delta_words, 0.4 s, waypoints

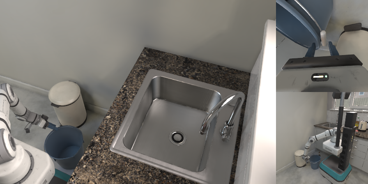R -563 1444 913, 67 74 4, -55 46 69, 45. Camera 1673, -1 77 64, 100 1 0

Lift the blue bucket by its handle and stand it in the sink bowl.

R right 12 down 37 near 14 tipaway 1 ccw 1 tipright 1
